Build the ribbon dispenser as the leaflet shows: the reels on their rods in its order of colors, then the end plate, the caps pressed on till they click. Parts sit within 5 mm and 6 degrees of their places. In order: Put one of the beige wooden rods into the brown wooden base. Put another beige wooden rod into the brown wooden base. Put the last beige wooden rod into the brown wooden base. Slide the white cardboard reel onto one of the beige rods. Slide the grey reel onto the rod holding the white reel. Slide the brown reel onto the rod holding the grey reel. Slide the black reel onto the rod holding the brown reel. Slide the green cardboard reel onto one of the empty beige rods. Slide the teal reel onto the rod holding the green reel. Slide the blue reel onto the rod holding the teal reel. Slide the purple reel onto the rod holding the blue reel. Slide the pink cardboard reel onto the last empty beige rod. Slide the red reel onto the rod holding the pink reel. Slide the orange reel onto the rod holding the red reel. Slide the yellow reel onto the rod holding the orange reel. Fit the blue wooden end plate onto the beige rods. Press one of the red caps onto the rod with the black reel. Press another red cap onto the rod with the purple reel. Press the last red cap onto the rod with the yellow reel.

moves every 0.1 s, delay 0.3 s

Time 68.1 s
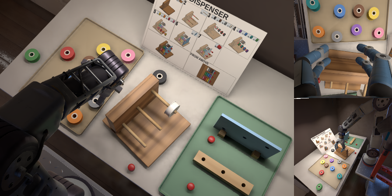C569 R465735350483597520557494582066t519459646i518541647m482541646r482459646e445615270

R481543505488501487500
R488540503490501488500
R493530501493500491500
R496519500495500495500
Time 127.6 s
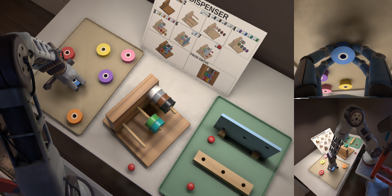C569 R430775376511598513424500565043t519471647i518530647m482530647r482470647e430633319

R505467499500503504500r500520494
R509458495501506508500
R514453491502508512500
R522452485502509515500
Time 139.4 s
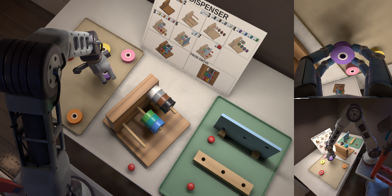C569 R462763380509599511451495587041t519471646i518528646m482527646r482472646e447630313

R526460474505509518500
R530466468505508517500
R533471465505508517500
R535478462505508518500
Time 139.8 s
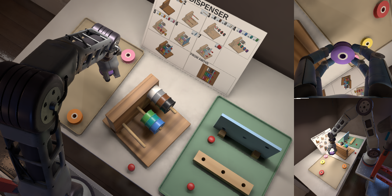C569 R469741372485597519466477591041t519471646i518528646m482527646r482472646e453620290

R536483460506508518500
R537489459505509517500
R538493458505509517500
R538499458505508517500
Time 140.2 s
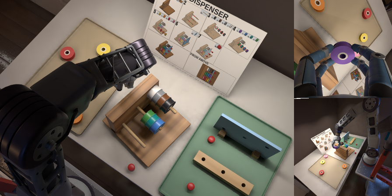C569 R480730360467590529482464592041t519471646i518528646m482527646r482472646e456618281

R538502458505508517500
R538506458505508518500
R538510458505508518500
R537515459505508517500
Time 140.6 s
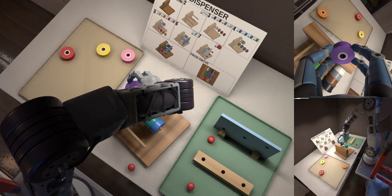C569 R495726343450576541504454589041t519471646i518528646m482527646r482472646e466619277

R535518460505508517500
R534523461505508518500
R532528463506508518500
R528535467506509517500
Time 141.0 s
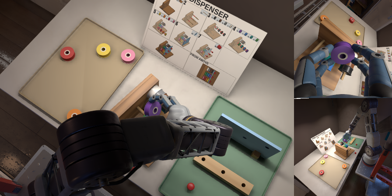C569 R513730324438556555529451582041t519471646i518528646m482527646r482472646e491629272

R524540471505509517500
R518543478505508516500
R511543485505507514500
R505534493503505510500
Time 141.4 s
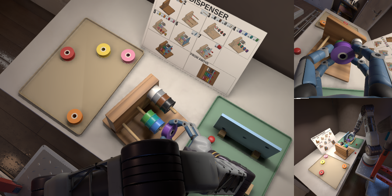C569 R525741310434534567551455573040t519471646i518528646m482527646r482472646e515646263

R501522497502503507500
R500510500
R500504500500501501500
hold
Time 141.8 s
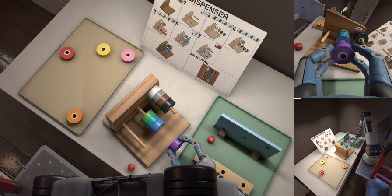C569 R530755305435519574564461566040t519471646i518528646m482527646r482472646e527660259

hold
R496499505
R491500510
R484500519501499501500
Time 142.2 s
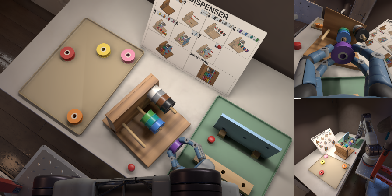C569 R530758305436516575566462565040t519471646i518528646m482527646r482472646e529664258

R480500524502499502500
R480500524
R482499520501500501500
R485499516
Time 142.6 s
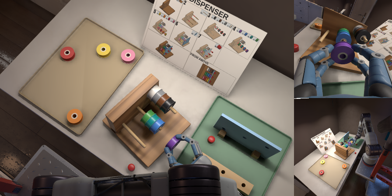C569 R527758309435516575566462565040t519471646i518528646m482527646r482472646e528663261

R487500514
R487500514
R485499514
R484498514
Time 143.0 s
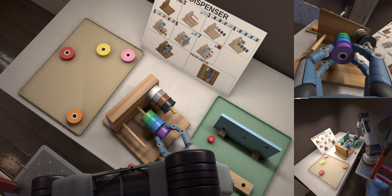C569 R518758318435513575566462565040t519471646i518528646m482527646r482472646e527661269

R486498512
R489499509
R493499505
hold
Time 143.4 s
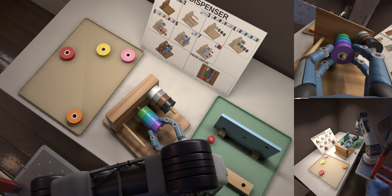C569 R513757323435513575566462565040t519471646i518528646m482527646r482472646e525660272

R499500501
hold
hold
hold
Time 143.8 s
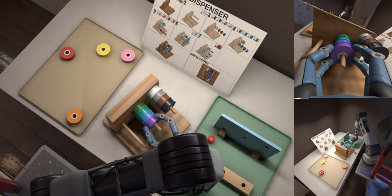C569 R510757326435513575566462565040t519471646i518528646m482527646r482472646e524659274

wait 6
Rt499512497i501481494m501482495r501519495
Ri501481494m501482495r501519495
Ri501481494m501482495r501519495
Ri501481494m501482495r501519495
Ri501481494m501482495r501519495
Ri501481494m501482495r501519495
Ri501481494m501482495r501519495
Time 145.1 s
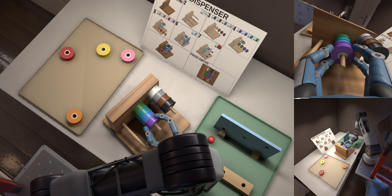C569 R510757326435513575566462565041t519471646i518528646m482527646r482472646e524659275

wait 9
Ri501482494m501483495r501518495
Rt500506499i501491498m501492498r501509498
R501500500t500499500i500500501m500500501r500500501
Ri500501500m500501500r500499500
hold
Rt500500499i500500499m500500499r500500499
Rt500499500i500501500m500501500r500499500
Rt500495500i500506500m500506500r500495500
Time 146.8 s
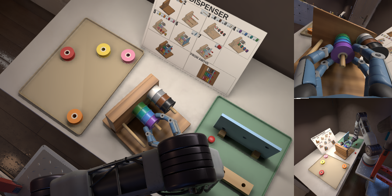C569 R510757326435513575566462565044t519469646i518529647m482529647r482470647e524659275

R500500499t500490500i500511500m500512500r500490500
R502500497t500490500m500512500r500490500
R506500495t500495500m500507500r500494500
R512501490
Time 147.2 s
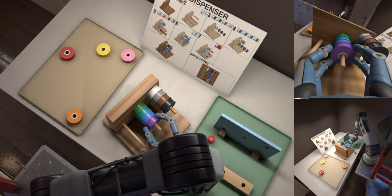C569 R510757326435513575566462565048t519468646i518531647m482530646r482468646e524659275

R517499485
R519492482498500498500
R516482484495500495500
R509468491492499491500
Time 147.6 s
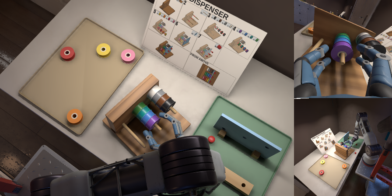C569 R512757324435513575566462565065t519459646i518541646m482541647r482460646e525659273

R501458501490499489500
R493453514488499487500
R488456526487499486500
R483463536486499485500
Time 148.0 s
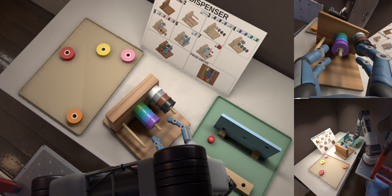C569 R519750318436522573563462567066t519459646i518541646m482541647r482460646e519651268

R480470543487499485500
R479477548487499486500
R479483551487499486500
R478489552487499486500
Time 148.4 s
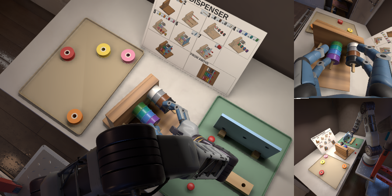C569 R514733327441548566555463575066t519459646i518541646m482541647r482460646e494630272

R477493553488499485500
R478499553488499485500
R478502553488499485500
R478507553487499486500
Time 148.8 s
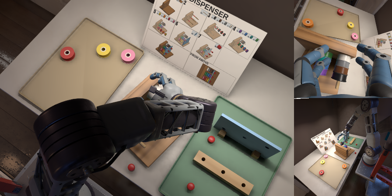C569 R505727347452570553546469583066t519459646i518541646m482541647r482460646e473622278

R478510553488499486500
R479515553488499486500
R480520551488499486500
R481527548488499485500
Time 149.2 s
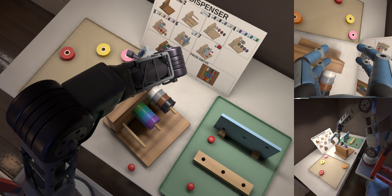C569 R495729371470589535538477590066t519459646i518541646m482541647r482460646e463622290

R482532545488499485500
R484538539488499486500
R488543533488500486500
R491544525489500486500
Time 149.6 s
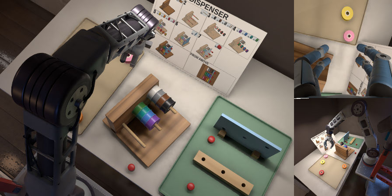C569 R489737389487597520532485593066t519459646i518541646m482541647r482460646e461627304

R494542518490499487500
R497532510493499491500
R499520504496499494500
R500509501
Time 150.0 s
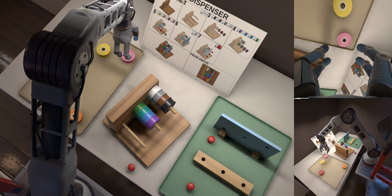C569 R484756403509600500529497596066t519459646i518541646m482541647r482460646e457643329

hold
hold
hold
R499506500t500504500i500496500m500496500r500504500
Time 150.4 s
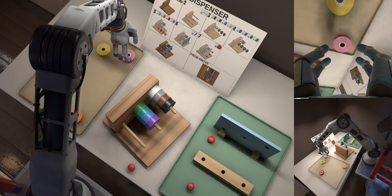C569 R484763405517598495528500596066t519459646i518541646m482541647r482460646e456647334

R499513499t500505500i500495500m500495500r500505500
R499522499t500505500i500495500m500495500r500505500
R499526499t500505500i500495500m500495500r500505500
R499522500t500504500i500495500m500495500r500505500
R499514500t500504500i500495500m500495500r500505500
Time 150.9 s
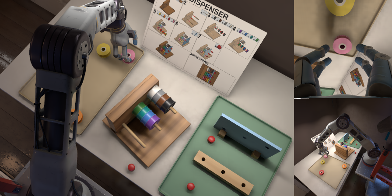C569 R483766405517598495528500596060t519462646i518538646m482538647r482462646e456648335

R500506500t500504500i500495500m500495500r500505500
Rt500504500i500495500m500495500r500505500
Rt500504500i500495500m500495500r500505500
Rt500501500i500497499m500496499r500503499
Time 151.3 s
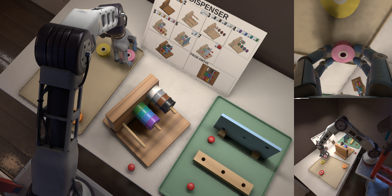C569 R483775405517598495528500596048t519468646i518532646m482532647r482468647e457652338

Rt500507498i500489497m500489497r500511497
R500496500t500512497i500482495m500481495r500518495
R500490500t500514496i500480494m500480494r500520494
R501479499501501502500i500481495
